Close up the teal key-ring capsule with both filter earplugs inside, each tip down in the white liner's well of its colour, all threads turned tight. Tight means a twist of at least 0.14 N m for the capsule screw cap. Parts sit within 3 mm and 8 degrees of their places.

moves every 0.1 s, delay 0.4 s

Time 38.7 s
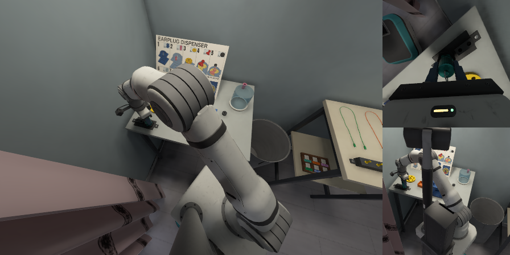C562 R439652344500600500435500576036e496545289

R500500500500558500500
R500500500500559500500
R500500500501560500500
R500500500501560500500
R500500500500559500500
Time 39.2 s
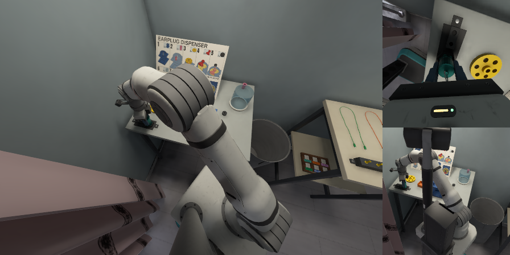C562 R439652344500600500503500600036e496545289

R500500501500559501500
R500500501500560501500
R500500501500560500500
R500500501500559500500
R500500500501559500500
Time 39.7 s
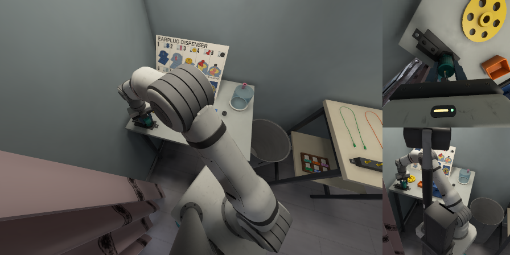C562 R439653343500600500590500543036e496545289

R501500500501560500500
R501499500500560500500
R501499501500559500500
R501500500500559500500
R501500500500560500500
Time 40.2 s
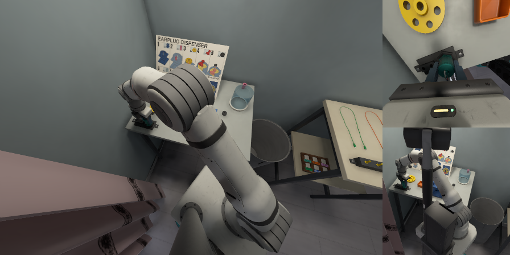C562 R439653343500600500579500438036e496545289

R500500500500557500500
R500500500500544499500
R500500500500528499510
R501499500500514500508
hold
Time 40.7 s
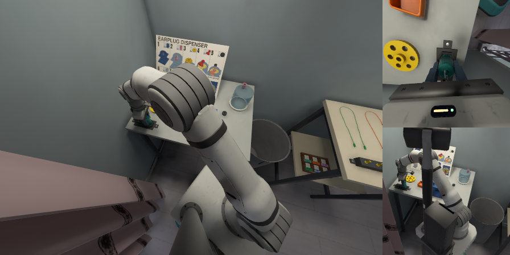C562 R439653343499600500481500402036e496545289

R500500500
R499500500500497500500
R500500500500484500500
R500500500500469500500
R500500500500455500500
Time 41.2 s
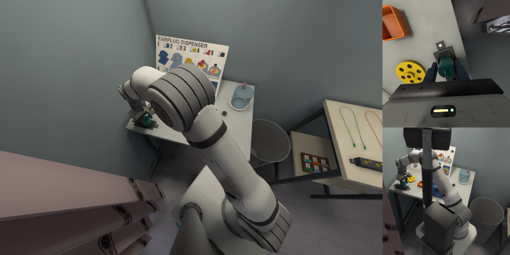C562 R439652344500600500447500415044e496545289

R500500500500446500500
R500499500500441500500
R500499500500440500500
R500500500500441500500
R500500500500441500500
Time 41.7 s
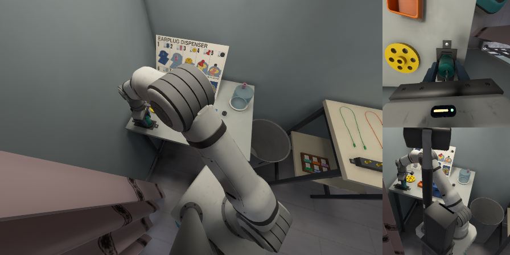C562 R439653344500600500496500400044e496545289

R500500500500440500500
R500500500500440500500
R500500500500441500500
R501500500500441500500
R501500500500441500500
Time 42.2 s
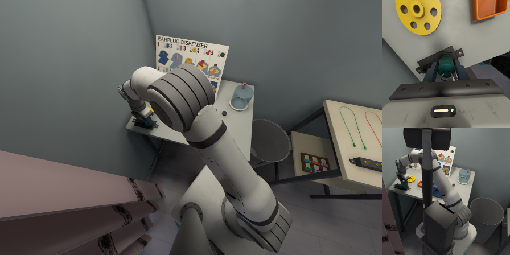C562 R439653344500600500587500452044e496545289

R500500500500440500500
R500500500500440500500
R500500500500441500500
R500499500501441500500
R500499500501441500500
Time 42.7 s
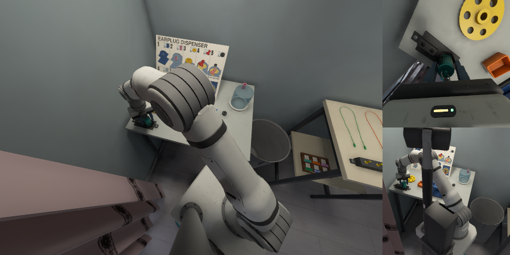C562 R439653344500600500583501556044e496545289

R500500500500440499500
R500500500500443499500
R500500500500457500500
R500499499500472500486
R500500500500486500500
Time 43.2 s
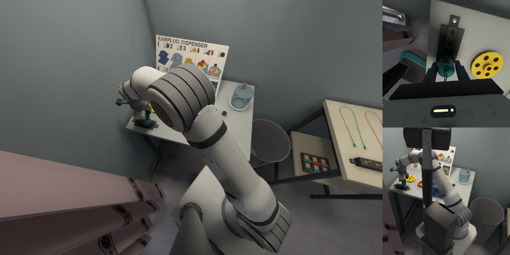C562 R439652344500600500487500599044e496545289

hold
hold
hold
hold
R500500500500500500493
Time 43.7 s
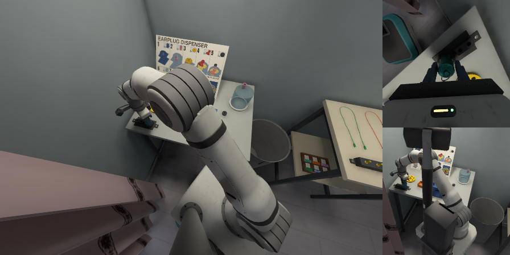C562 R439653344500600500434500575038e496545289

R500500500500500500504
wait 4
R500500500500515500500
R500500500500532500500
R500500500500546500500
R500500500500555500500
R500500500500559500500
R500500500500559500500
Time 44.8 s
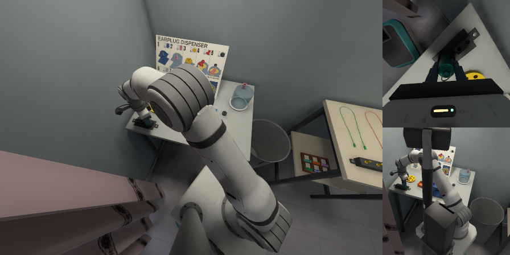C562 R439653344500600500447500585036e496545289

R500500500500559500500
R500500500500560500500
R500500500500560501500
R500500500500559501500
R500500500500559500500
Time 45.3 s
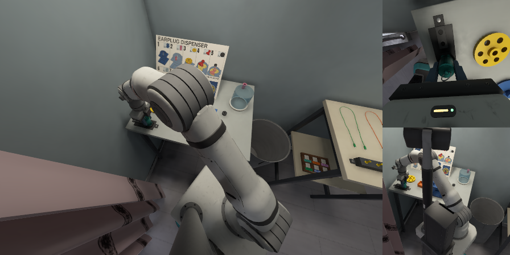C562 R439653343500600500545500589036e496545289

R500500500500560500500
R500500500500560500500
R500499500500560500500
R500499500500559500500
R501499500500559500500
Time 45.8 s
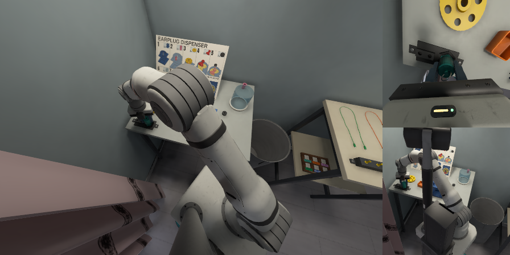C562 R439653343500600500600500500036e496545289

R501500500500560500500
R501500500500560500500
R501500500500559500500
R501500500500557500500
R501500500500544499500
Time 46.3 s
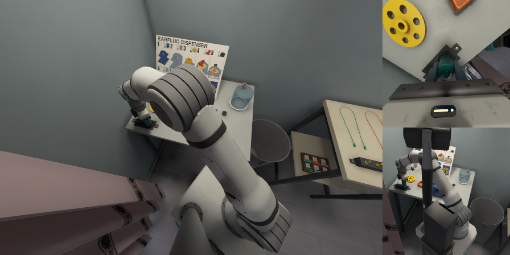C562 R439653343500600499545500411036e496545289

R500500500500528499510
R500500500500513499508
R500499500500504500500
hold
R500500500500498500500
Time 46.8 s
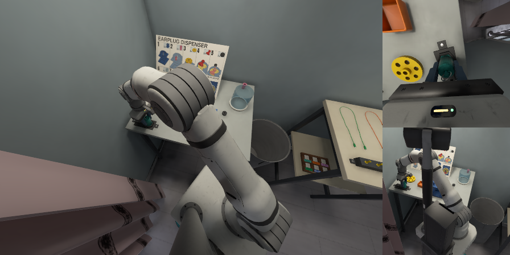C562 R439653343500600500454499411036e496545289

R500500500500485500500
R500500500500469500500
R500499500501455500500
R500500500500446500500
R500500500500442500500
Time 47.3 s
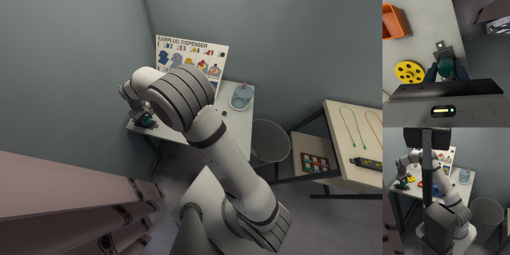C562 R439653344500600499450499413044e496545289

R501500500500442500500
R500500500500442500500
R500500500500441500500
R500500500500441500500
R500499500500441500500
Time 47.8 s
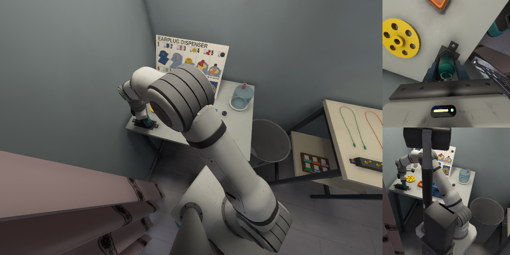C562 R439653344500600500538500408044e496545289

R500500500500441500500
R500500500500441500500
R500500500500442499500
R500499500500442499500
R500500500500441500500
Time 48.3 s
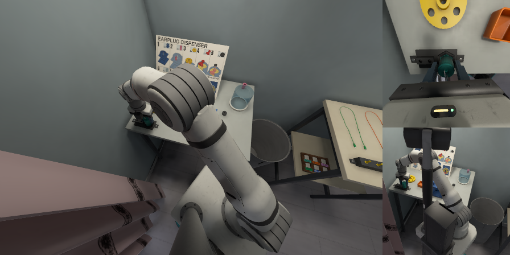C562 R439653344500600500600500491044e496545289

R501500500500441500500
R501500500500441500500
R500500500500441500500
R500500500500442500500
R500500500500442500500
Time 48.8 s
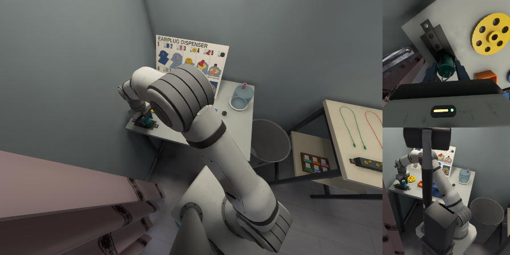C562 R439653344500600500554500584044e496545289

R500500500500441500500
R500499500500444500500
R500499500500457500500
R500500500500472500483
R500500500500486500500
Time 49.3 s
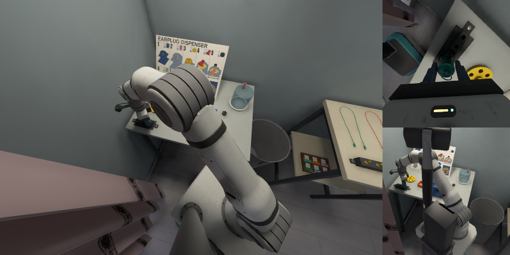C562 R439653344500600500450500587044e496545289

hold
hold
hold
hold
hold
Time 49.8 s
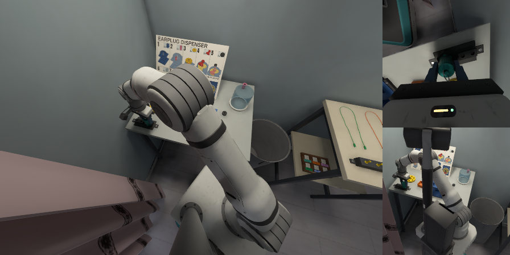C562 R439653344500600500411500545036e496546289

hold
R500500500500515500500
R500500500500532500500
R500500500500546500500
R500500500500555500500
R500500500500559500500
R500500500500559500500
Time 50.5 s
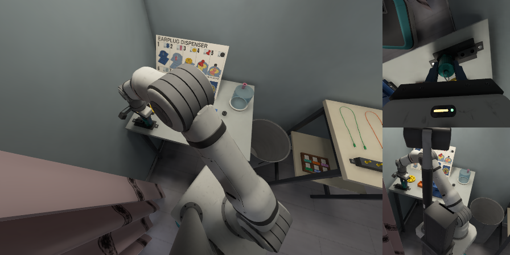C562 R439653344500600500419500559036e496546289

R500500500500559500500
R500500500500559500500
R500500500500560500500
R500500500500560500500
R500500500500559500500
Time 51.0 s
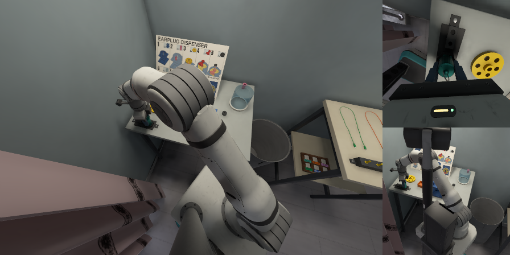C562 R439653343500600500508500600036e496545290

R500500501500559500500
R500500501500560500500
R500500501500560500500
R500500500501559500500
R501500500501558500500
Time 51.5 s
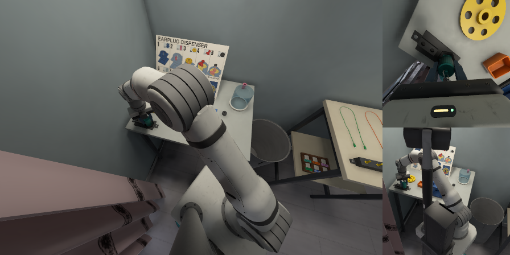C562 R439653343500600500593500538036e496545289

R501500501500554500500
R501500501500549500500
R501500500500543500500
R501500500500537500500
R501500500500532500500
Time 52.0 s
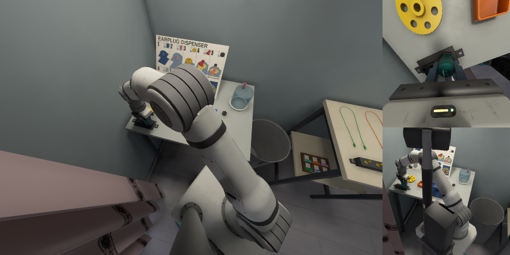C562 R439653343500600500576500435036e496545289

R501500500500529499500
R501500500500525499500
R501500500500521500500
R501500500500517500500
R500500500500513500500
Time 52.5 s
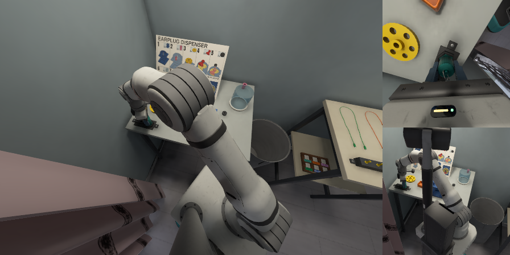C562 R439653344499600500516500401036e496545289

R499500500500507500500
hold
hold
R499500500500501500517
hold
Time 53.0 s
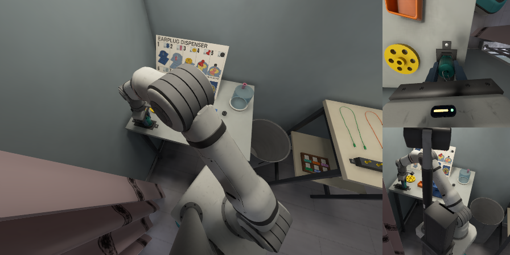C562 R439653344500600500484500401036e496546290

hold
hold
R500498500500500500527
R500488500
R500475500
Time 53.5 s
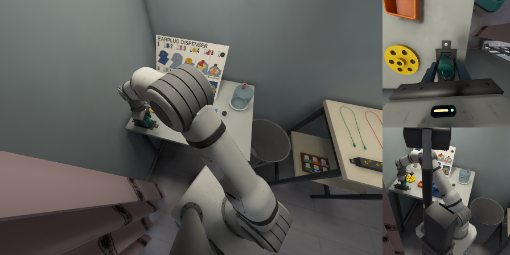C562 R439653343500600500483500402052e496546290

R501460500
R502451499
R508452493
R513460488
R512473488
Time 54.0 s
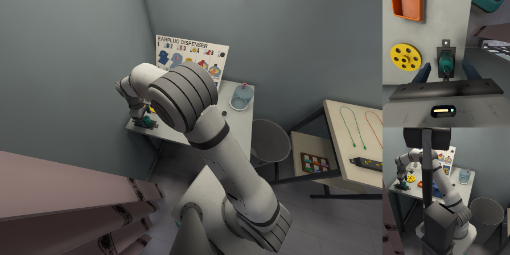C562 R439646343500600500483500402080e497544288

R509484492500500500500
R504493496
hold
R500500500
R500500500
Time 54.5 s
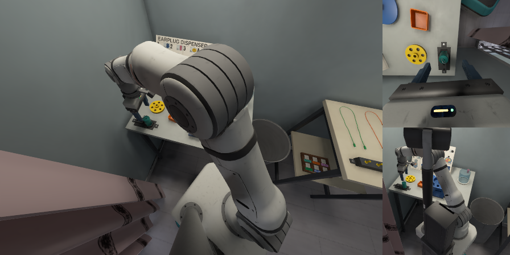C562 R444626339500600500483500402080e505533281

hold
hold
hold
hold
hold
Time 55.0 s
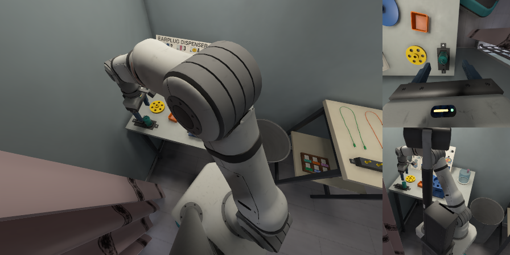C562 R444625338500600500483500402080e506531279

hold
hold
hold
hold
hold
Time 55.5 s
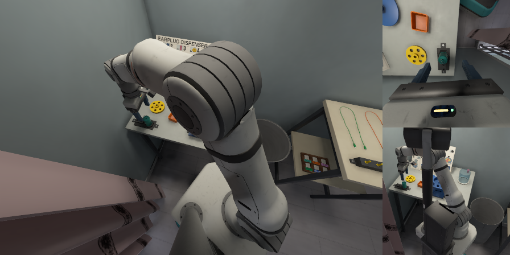C562 R444625338500600500483500402080e507531279

done
